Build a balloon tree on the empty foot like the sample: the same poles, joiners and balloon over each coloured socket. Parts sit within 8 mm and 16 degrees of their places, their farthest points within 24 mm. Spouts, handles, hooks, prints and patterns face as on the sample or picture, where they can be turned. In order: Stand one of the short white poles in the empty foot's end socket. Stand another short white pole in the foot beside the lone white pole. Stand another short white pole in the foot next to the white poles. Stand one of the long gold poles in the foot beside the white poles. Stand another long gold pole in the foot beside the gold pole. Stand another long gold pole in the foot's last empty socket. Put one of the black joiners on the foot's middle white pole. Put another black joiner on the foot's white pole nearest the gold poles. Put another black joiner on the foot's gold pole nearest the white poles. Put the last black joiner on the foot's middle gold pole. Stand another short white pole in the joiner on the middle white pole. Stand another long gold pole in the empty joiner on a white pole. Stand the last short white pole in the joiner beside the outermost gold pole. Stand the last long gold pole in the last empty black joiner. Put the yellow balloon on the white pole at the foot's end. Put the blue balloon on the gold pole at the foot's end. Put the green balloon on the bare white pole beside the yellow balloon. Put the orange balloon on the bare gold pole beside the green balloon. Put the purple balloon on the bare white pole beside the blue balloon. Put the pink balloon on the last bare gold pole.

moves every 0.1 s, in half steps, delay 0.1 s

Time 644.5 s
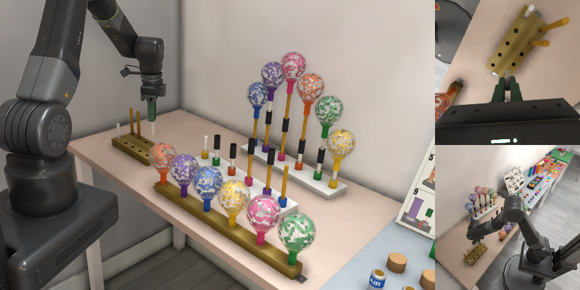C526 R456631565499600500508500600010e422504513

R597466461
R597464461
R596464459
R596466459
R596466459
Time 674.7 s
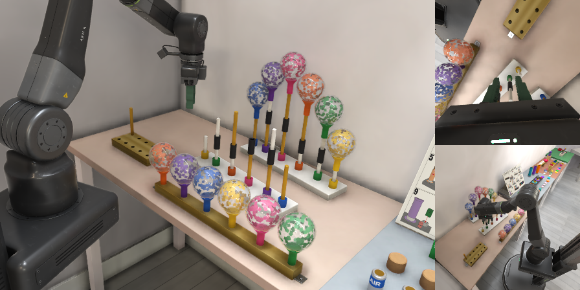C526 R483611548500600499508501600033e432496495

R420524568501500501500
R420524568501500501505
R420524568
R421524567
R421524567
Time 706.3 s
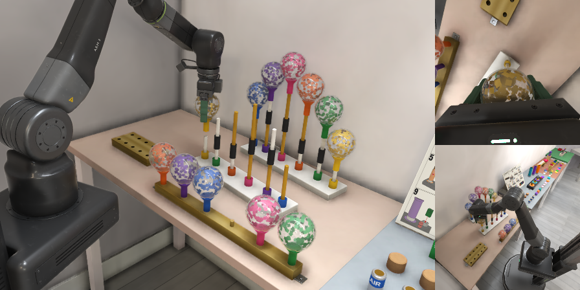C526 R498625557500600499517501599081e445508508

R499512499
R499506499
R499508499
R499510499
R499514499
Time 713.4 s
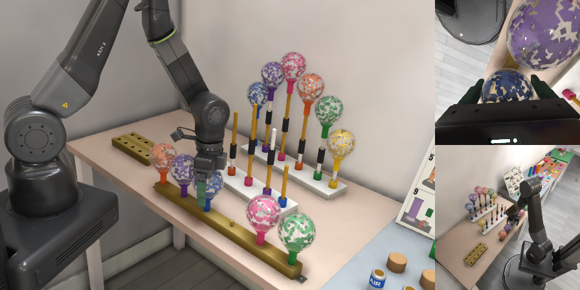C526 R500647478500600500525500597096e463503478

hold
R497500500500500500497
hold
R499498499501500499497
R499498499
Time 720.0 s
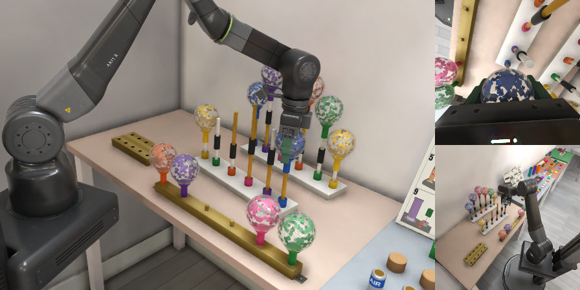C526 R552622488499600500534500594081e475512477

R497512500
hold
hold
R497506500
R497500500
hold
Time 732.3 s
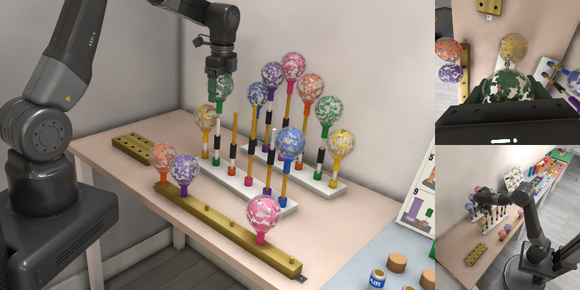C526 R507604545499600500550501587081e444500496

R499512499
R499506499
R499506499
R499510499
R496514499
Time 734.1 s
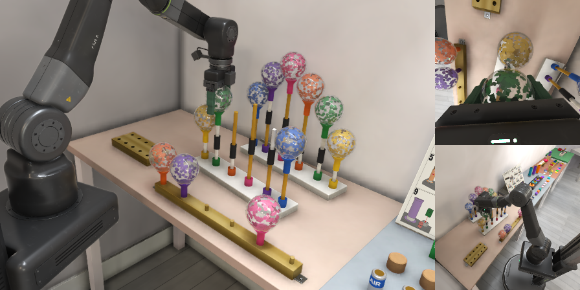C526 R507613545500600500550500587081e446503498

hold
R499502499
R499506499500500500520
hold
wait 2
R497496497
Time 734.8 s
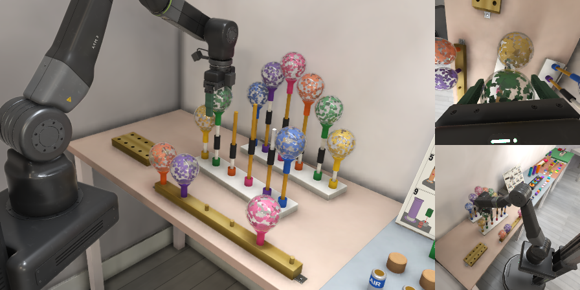C526 R507614545499600500550501587098e446503499

R497482497
R499462499
R499434499
R492422500501498499500
R457454512501488499500
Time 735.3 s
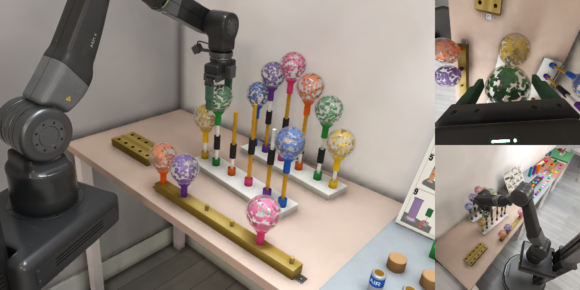C526 R507606545500600500550500587101e444500496

R420498517500478500503
R408528495499482501500
R413540462500492500506
R426546436500502500500
R436546424500510500504
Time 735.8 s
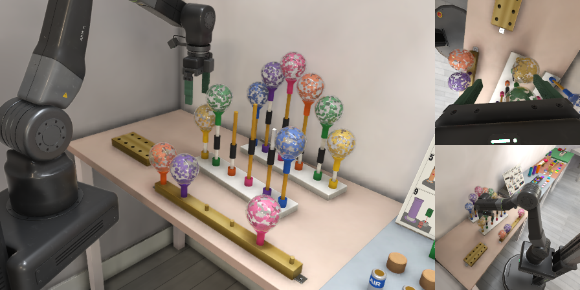C526 R488605544500600500539500592107e433494491

R445548418501512501500
R449550414501514501500
R453554415500516500500
R456560420497516500500
R465572434499514501500
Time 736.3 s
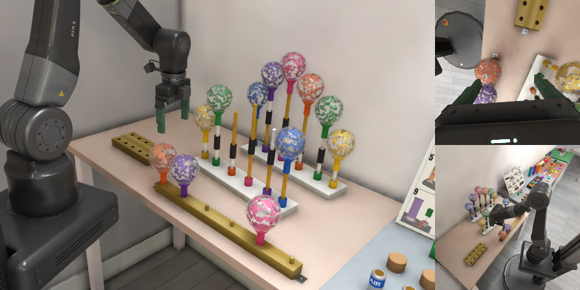C526 R473620521500600501549499587110e427490483

R476584452500512500500
R489586474
R497578492
R499558499
R499538499
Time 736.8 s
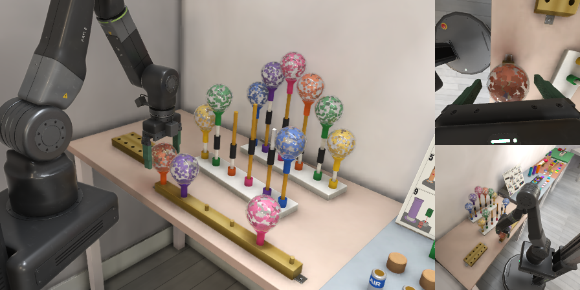C526 R468641511500600500557500582110e437497495

R499518499
hold
hold
hold
hold
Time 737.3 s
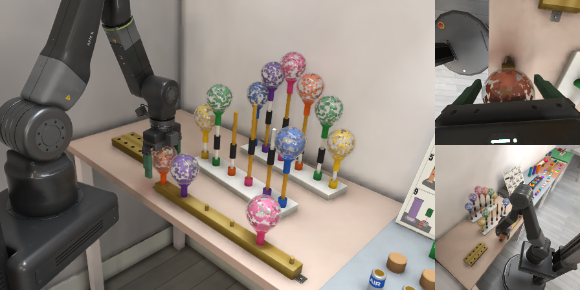C526 R468647511500600500556500583110e440501499

R500500500
hold
R500498500
hold
hold
hold
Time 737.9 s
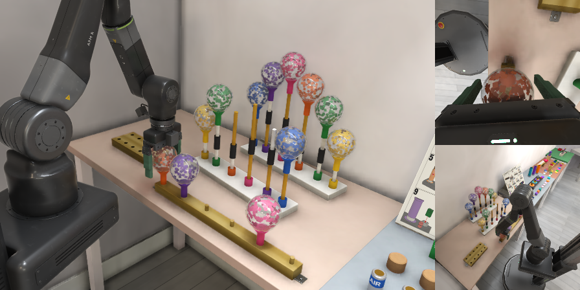C526 R468647511500600500556500583110e440501499

R499500499500500500497
hold
hold
R500500500500500500497
hold
R499498499500500500497
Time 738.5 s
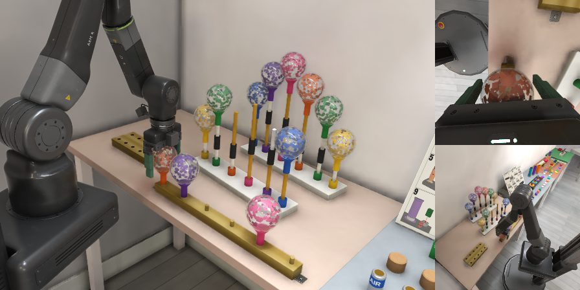C526 R468647511500600500556500583104e440501499

hold
R499498499500500500497
hold
R500500500500500500497
hold
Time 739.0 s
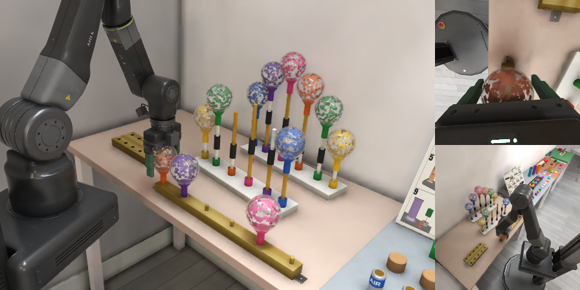C526 R468647511500600500556500583095e440501499

R499500499500500500497
hold
R499498499501500499497
hold
R499498499500500500497
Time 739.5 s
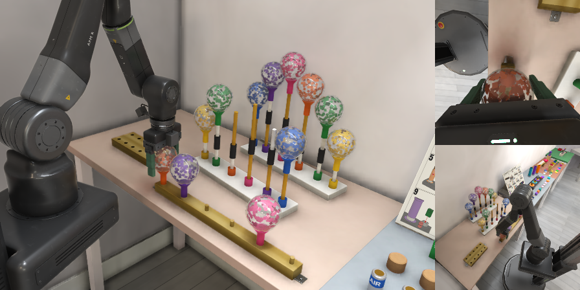C526 R468647511500600500556500583089e440501499

R499500499
R499500499500500500497
hold
R500498500500500500497
hold
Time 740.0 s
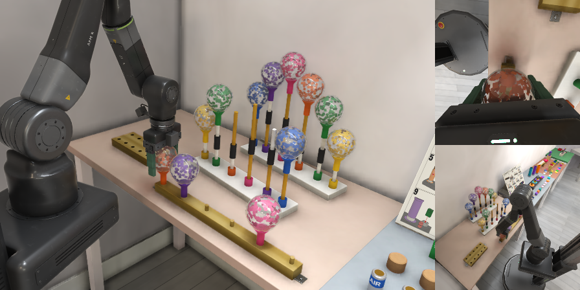C526 R468647511500600500556500583082e440501499

R499500499500500500497
hold
R499500499500500500497
hold
R499500499500500500497
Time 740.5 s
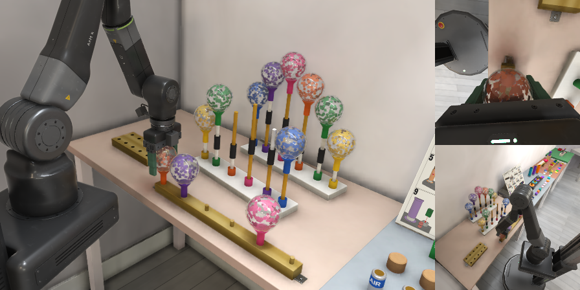C526 R468647511500600500556500583077e440501499

hold
R499500499500500500497
hold
R500500500500500500497
hold
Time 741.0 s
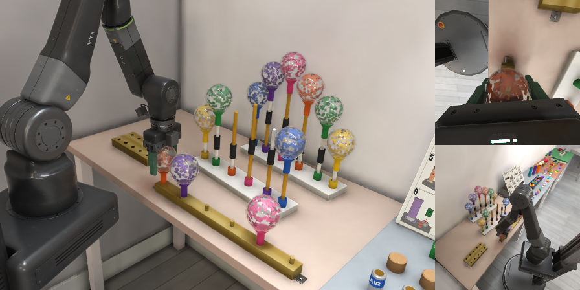C526 R468647511500600500556500583073e440501499

hold
R499500499
R499500499500500500497
hold
hold
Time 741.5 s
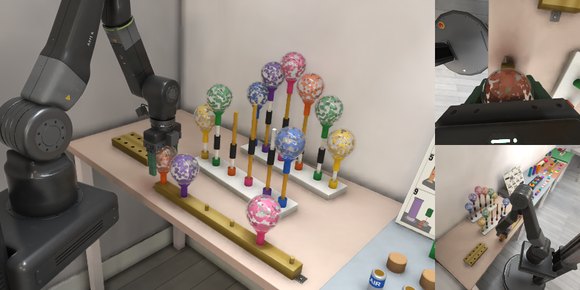C526 R468647511500600500556500583078e440501499

R499500499500500500497
R499500499500500500507
R499500499500500500507
hold
R499494499500500500507
R499480499
R500462500
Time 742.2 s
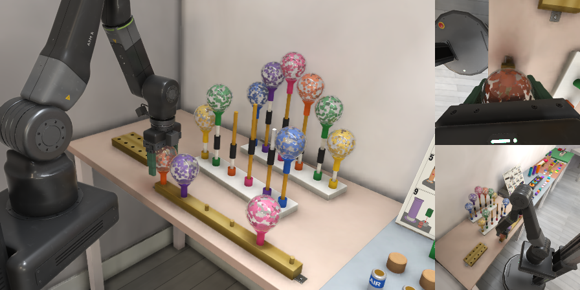C526 R468646511500600500556500583081e440500499

R503446500
R517436502500502500500
R540430506500506500500
R557428511500508500500
R564426512500506500500
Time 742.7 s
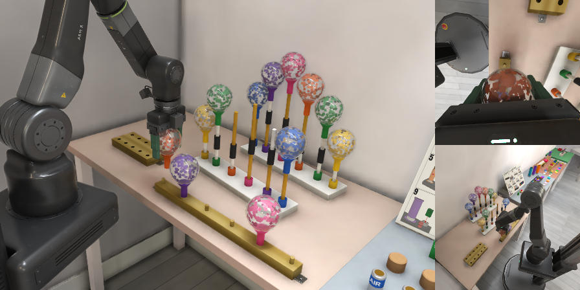C526 R472631512500600500558500581081e433493487

R566426511500506500500
R566426511500506500500
R567426512499506499500
R567428515499506499500
R566428519500506500500
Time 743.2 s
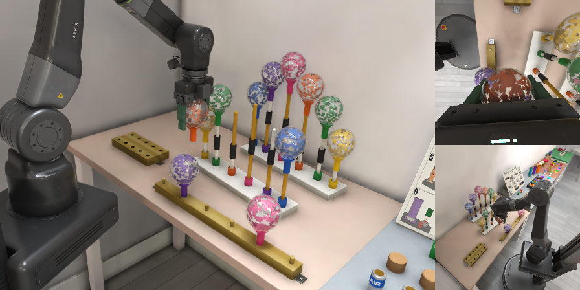C526 R491611515499600500563500578081e433490479

R565430523
R565432529
R564434536
R559440539
R552448541501498499500
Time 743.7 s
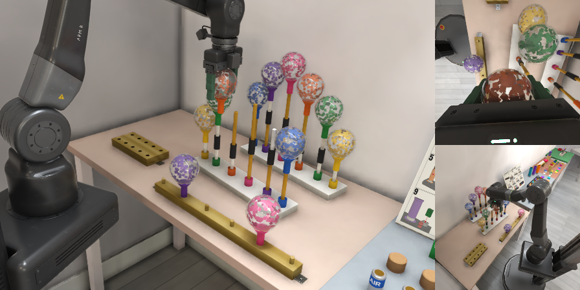C526 R510592523499600500565501576081e438492480

R540464533
R524488519
R509502508
R501502501
hold
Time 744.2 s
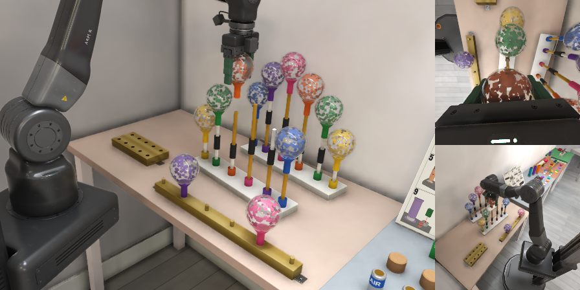C526 R519585530500600500564500577081e444496485

hold
R497498500
R497510500
R499532499
R499544499
R499542499
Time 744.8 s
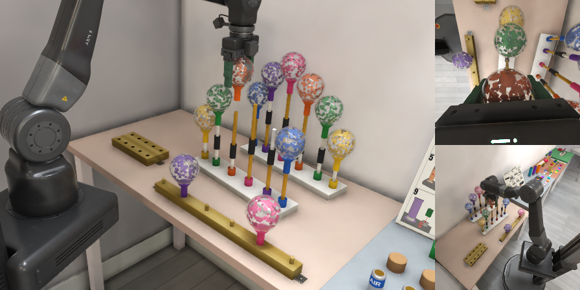C526 R519588530500600500564500577081e445497486

R496530499
R496516499
R497508497
R499506499
R499508499
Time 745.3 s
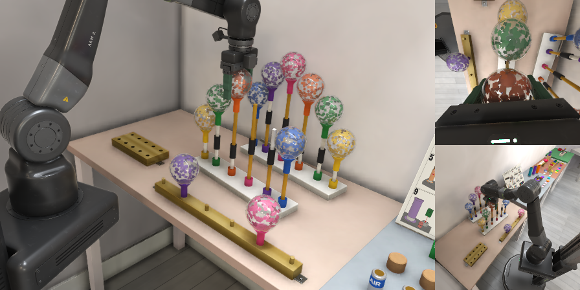C526 R519596530500600501564500577081e447498487

R497512500
R496514499
R496514499
R496514499
R497512500
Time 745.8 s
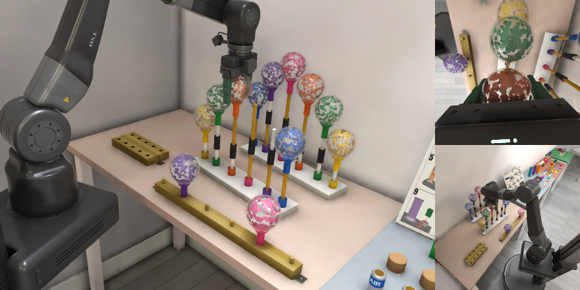C526 R519599530500600500564500577081e448499488

R496510499
R496510499
R496510499
hold
hold
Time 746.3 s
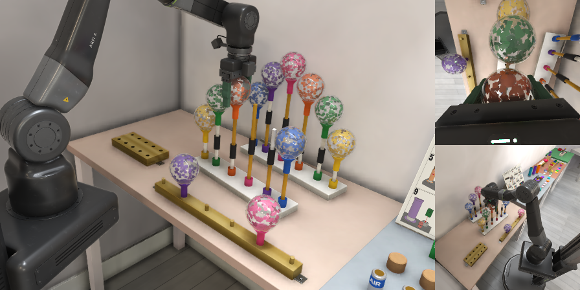C526 R519601530500600501564500577081e448499489

R499504499
R499500499
R497498500
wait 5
R497498497
hold
hold
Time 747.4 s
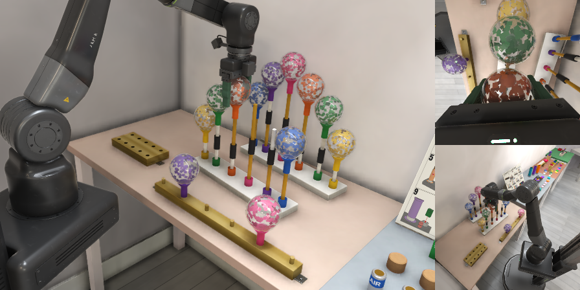C526 R519601530500600500564500577081e448499489

hold
R496502499
R496504499500498500519
R499506499
R499506499
hold
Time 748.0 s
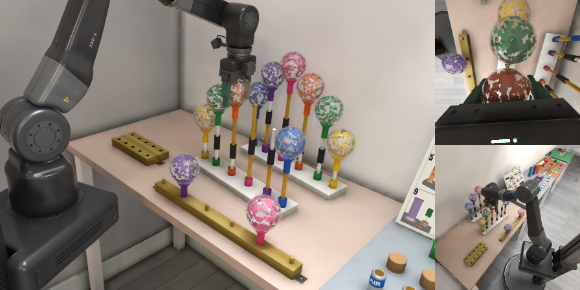C526 R519601530500600501564500577081e448499489

hold
hold
hold
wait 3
R499496499
R499482499
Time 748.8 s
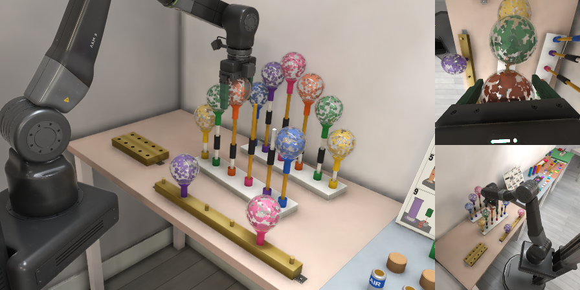C526 R519602530500600500564500577100e448499489

R497462500
R496438499
R496418496
R482410481499502499500
R464414465499504499503
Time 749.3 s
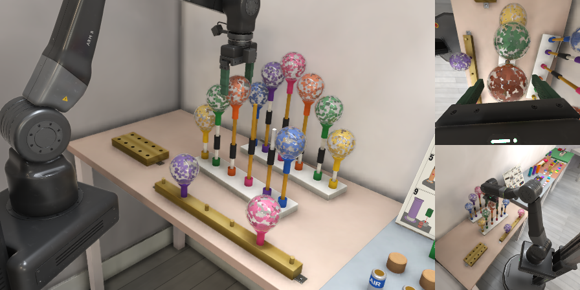C526 R519589530500600501564500577100e445496486

R445438445500504500500
R433468431499504501504
R430504429499504501500
R433536431500504500506
R443562441500504500500
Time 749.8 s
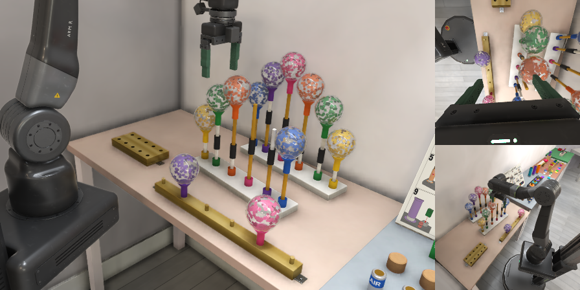C526 R504577515500600500566500575104e429488471

R454580453
R463592464499502501500
R467596468500502500504
R470598470500502500500
R472598472500502500500
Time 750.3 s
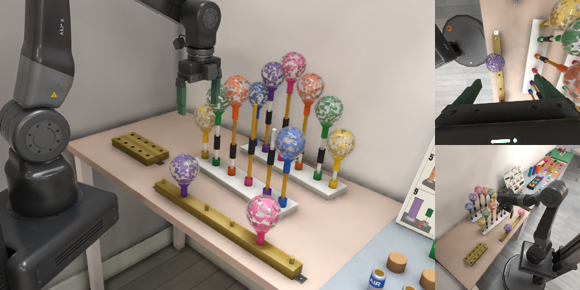C526 R492599503500600500568500573110e426486468

R473600473500502500500
R475600474500502500500
R476600479500502500500
R482598484
R490588491
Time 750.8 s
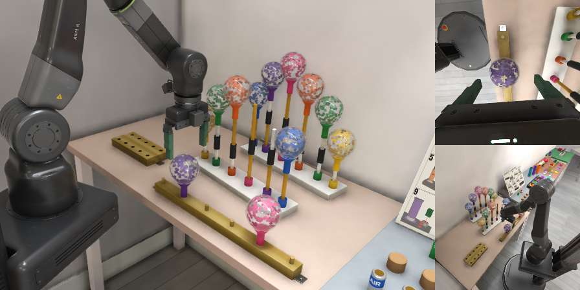C526 R485628495500600500570500572110e438491478

R496574496
R499556499
R500536500
R499516499
R497504500
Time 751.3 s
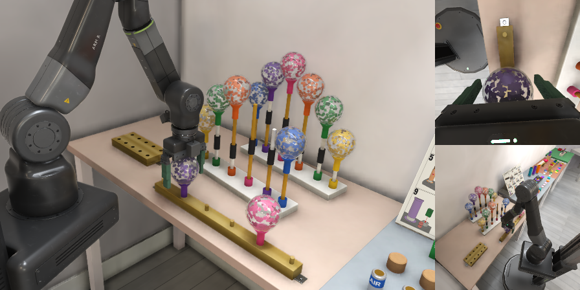C526 R484646494499600500570500571110e452501489

hold
hold
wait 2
R499498499500500500497
hold
hold
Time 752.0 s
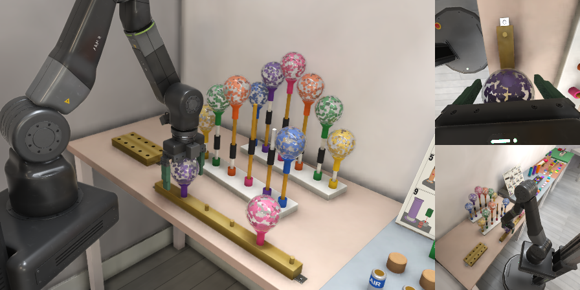C526 R484647494500600500570500572110e452501489

R500500500500500500497
hold
R499500499500500500497
hold
R497498500500500500497
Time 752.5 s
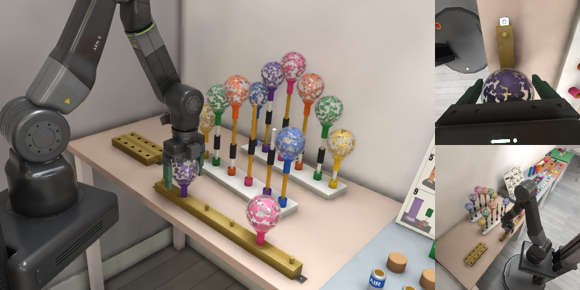C526 R484647494499600500570501572101e452501489

hold
R499498499500500500497
R499500499
R499500499501500499497
hold
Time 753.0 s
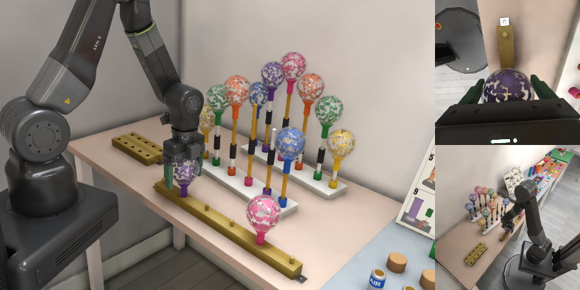C526 R484647494499600500570501571092e452501489

R499498499499500499497
hold
R497500500500500500497
hold
R500498500500500500497
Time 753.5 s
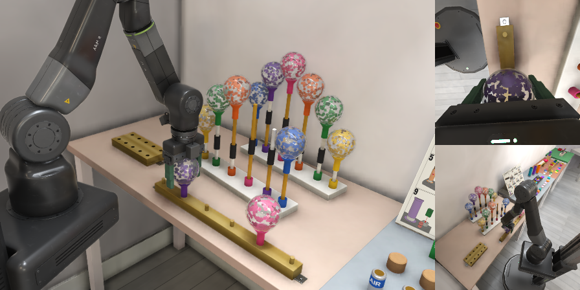C526 R484647494500600500570500572086e452501490

hold
R499498499500502500497
hold
R499500499500500500497
hold
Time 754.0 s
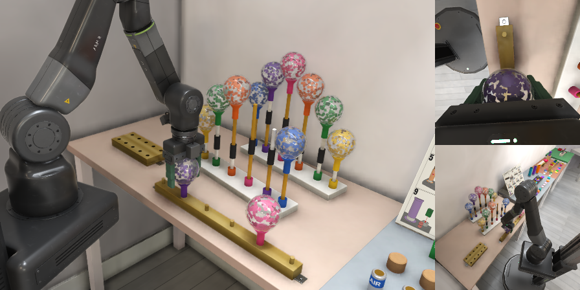C526 R484647494500600500570500571079e452501489

R497500500500500500497
hold
R499500499500500500497
hold
R499500499500500500497
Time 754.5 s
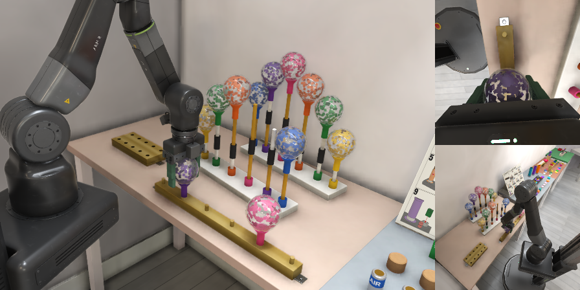C526 R484647494500600499570501571074e452501489

hold
R499500499500500500497
hold
hold
hold
hold
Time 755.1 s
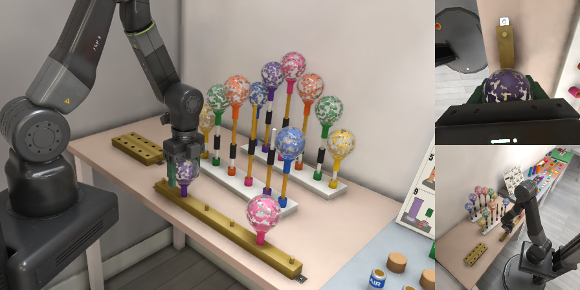C526 R484647494500600500570501571073e452501489

R497500500500500500497
hold
hold
hold
R500502500501500499507
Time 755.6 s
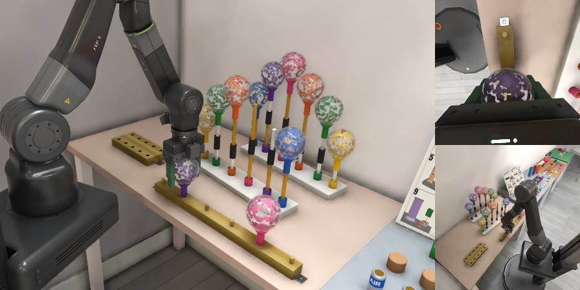C526 R484647494500600499570501571079e452501489

hold
R500494500500500500507
R500480500
R500460500
R503444500
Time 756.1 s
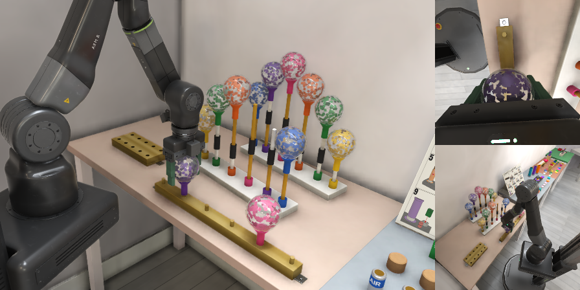C526 R484645494500600500570501571080e451500488

R521436500
R547432502500502500500
R565428505500504500500
R571428505500504500500
R572428503500504500500
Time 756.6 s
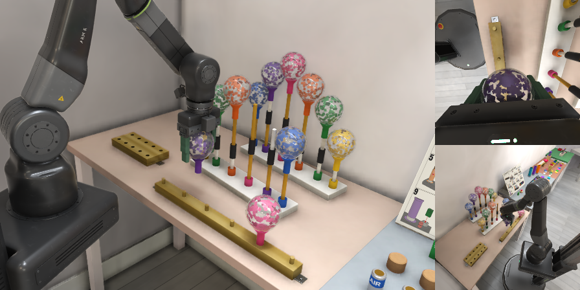C526 R495625495500600500572500570080e443493478

R574430505
R574430505499504499500
R574430505
R574430507500504500500
R574430507
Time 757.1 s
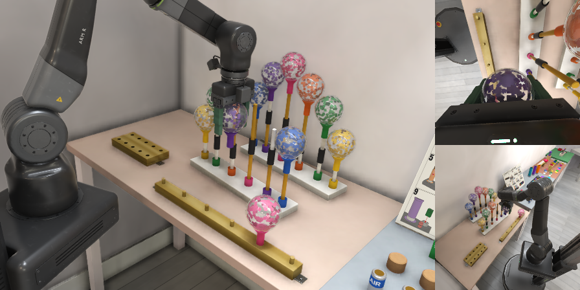C526 R516606497500600500574501567080e444493474

R574432507501502499500
R574432510501504499500
R571436510
R566442508499502499500
R551458506
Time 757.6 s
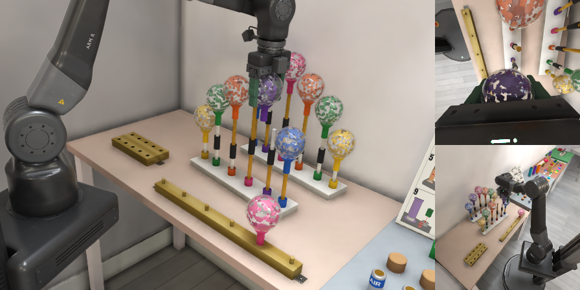C526 R535589499499600500576500565080e453497475

R531484504
R513500501
hold
R497500500
hold
hold
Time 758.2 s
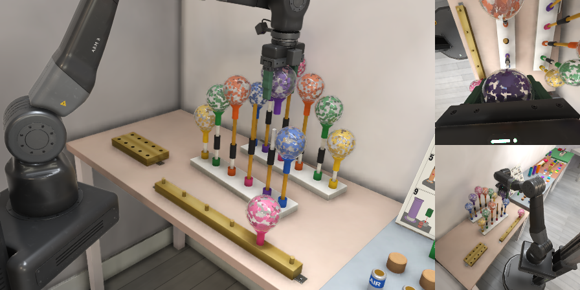C526 R544584500500600500576500565080e458500477

R496522499
R494544500
R496546502
R497536500
R499522499
